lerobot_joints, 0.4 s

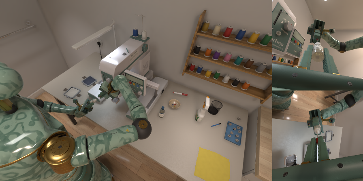R joints 85 40 -78 101 146 -84 55, 414 -49 329, -30 65 -70, -30 63 71, 5. L joints 26 28 -68 90 -135 -72 28, 382 9 262, 30 -64 71, -91 -42 1, 24. Torso joints 383. Base. Camera 56 -559 1014, 56 37 -74, 54 -84 -1
{"right_j1.pos": 85.2, "right_j2.pos": 39.5, "right_j3.pos": -78.3, "right_j4.pos": 100.8, "right_j5.pos": 145.7, "right_j6.pos": -83.8, "right_j7.pos": 54.6, "right_grip.pos": 5, "left_j1.pos": 25.7, "left_j2.pos": 27.8, "left_j3.pos": -67.7, "left_j4.pos": 89.8, "left_j5.pos": -134.5, "left_j6.pos": -72.1, "left_j7.pos": 28.1, "left_grip.pos": 22, "t1.pos": 383.3, "forward.pos": 0.0, "left.pos": 0.0, "turn_left.pos": 0.0}

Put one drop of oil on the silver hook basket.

{"right_j1.pos": 85.9, "right_j2.pos": 40.0, "right_j3.pos": -78.1, "right_j4.pos": 100.4, "right_j5.pos": 147.0, "right_j6.pos": -85.0, "right_j7.pos": 54.6, "right_grip.pos": 0, "left_j1.pos": 25.5, "left_j2.pos": 28.0, "left_j3.pos": -67.8, "left_j4.pos": 89.6, "left_j5.pos": -134.5, "left_j6.pos": -72.7, "left_j7.pos": 28.4, "left_grip.pos": 19, "t1.pos": 383.3, "forward.pos": -0.1, "left.pos": 0.1, "turn_left.pos": 0.0}
